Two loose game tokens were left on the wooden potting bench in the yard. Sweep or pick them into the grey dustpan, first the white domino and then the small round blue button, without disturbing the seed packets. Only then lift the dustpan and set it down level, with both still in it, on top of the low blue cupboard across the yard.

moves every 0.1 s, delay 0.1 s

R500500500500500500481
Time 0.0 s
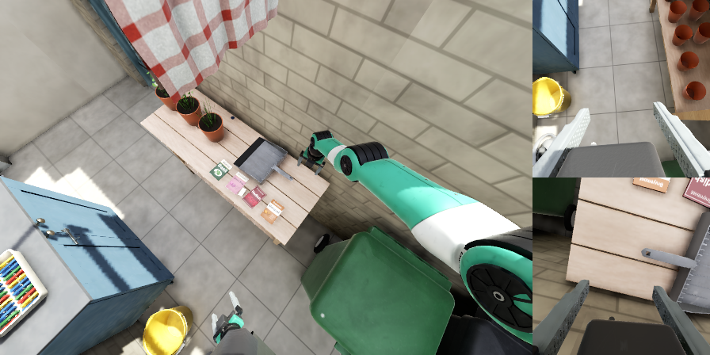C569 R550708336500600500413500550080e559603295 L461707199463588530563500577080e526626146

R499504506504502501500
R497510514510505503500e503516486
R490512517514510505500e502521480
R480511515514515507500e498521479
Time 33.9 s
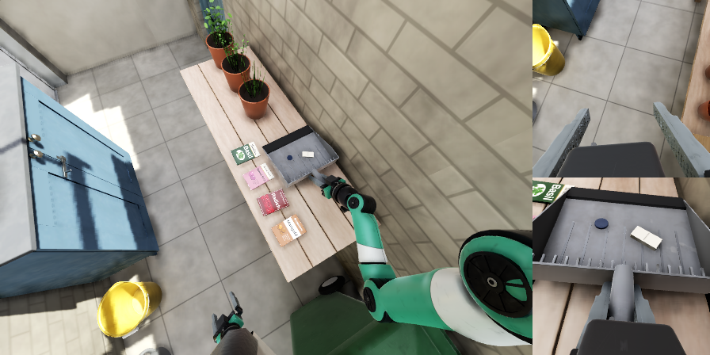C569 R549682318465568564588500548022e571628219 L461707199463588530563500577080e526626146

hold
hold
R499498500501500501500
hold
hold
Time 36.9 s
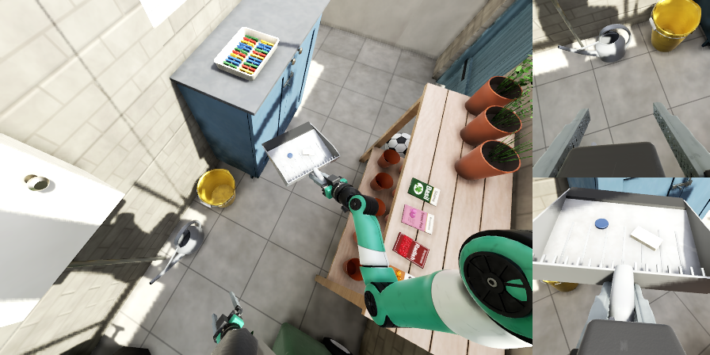C569 R549679318464566566588499548022e571627217 L461707199463588531563500577080e526626146

B504502512
hold
hold
hold
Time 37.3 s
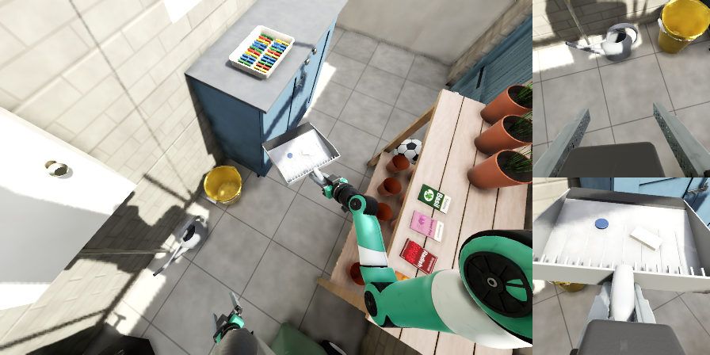C569 R549679318464566566588499548022e571627217 L461707199463588530563500577080e526626146

hold
R502499503501501500500
R511495521501505500500
R522491542501509501500
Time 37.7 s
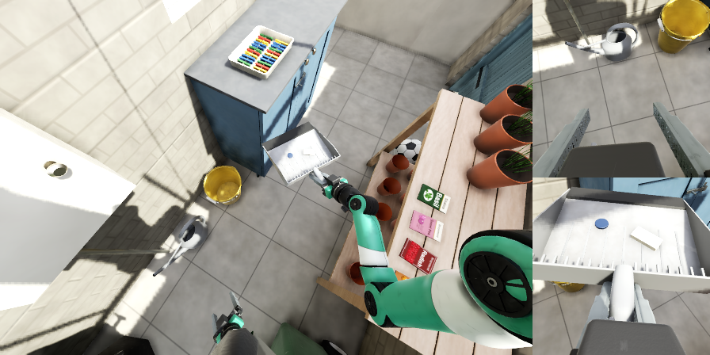C569 R549679318465566566588499548022e571627217 L461707199463588530563500577080e526626146

R532487560501513501500
R538485567501515501500
R542485566501515500500
R545485564501515500500
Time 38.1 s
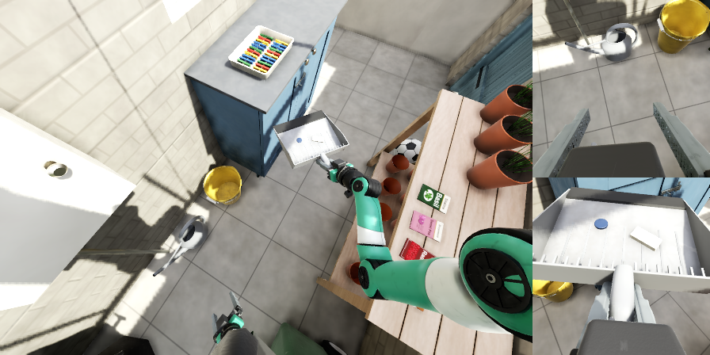C569 R558675335473566570593500536022e571630230 L461707199463588530563500577080e526626146

R549483560502515500500
R553482557502516500500
R556480552502516500500
R559480548501516500500
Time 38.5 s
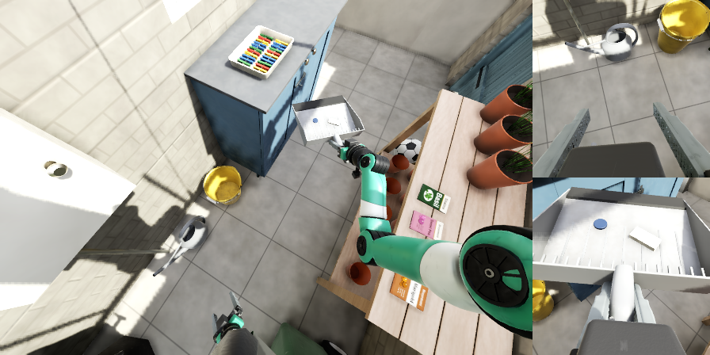C569 R573671354485566574598500520022e573629247 L461707199463588531563500577080e526626146

R561478546501516500500
R562476545501516500500
R563474543502517499500
R563472540502517499500
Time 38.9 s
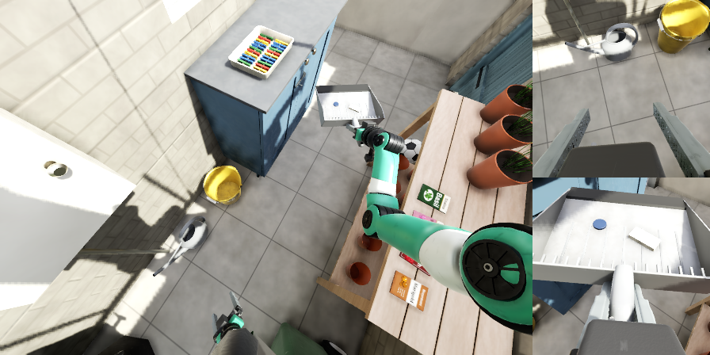C569 R592665369498566575600500503022e577626262 L461707199463588531563500577080e526626146

R565471535502517499500
R567470531501517500500
R570469526501517500500
R571468521501517500500
